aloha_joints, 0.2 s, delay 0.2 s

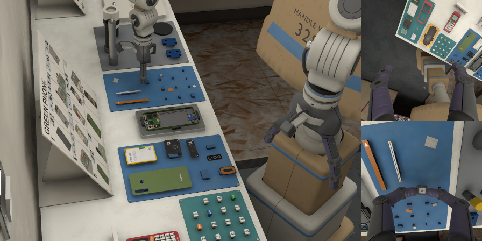R joints 39 88 -100 92 -29 -3 -139, 138 -586 25, 0 0 -100, -63 -78 0, 16, tips 0 -17 130, 0 16 130. L joints 129 11 -107 90 -82 38 -104, 386 136 416, 0 0 -100, 0 -100 0, 126, tips 0 75 146, 0 -74 147. Torso joints 597. Base. Camera 1002 404 1096, -53 -49 -69, -72 69 6
[2.251, 0.189, -1.870, 1.565, -1.425, 0.661, -1.819, 1.00, 0.000, 0.075, 0.146, 0.000, -0.074, 0.147, 0.674, 1.544, -1.737, 1.606, -0.500, -0.056, -2.425, 0.13, 0.000, -0.017, 0.130, 0.000, 0.016, 0.130, 0.597, 0.000, 0.000, 0.000]

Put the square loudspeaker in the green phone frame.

[2.251, 0.188, -1.871, 1.564, -1.424, 0.661, -1.819, 1.00, 0.000, 0.075, 0.146, 0.000, -0.074, 0.147, 0.674, 1.559, -1.705, 1.913, -0.568, -0.314, -2.332, 0.01, 0.000, -0.014, 0.129, 0.000, 0.013, 0.128, 0.597, 0.000, 0.000, 0.000]
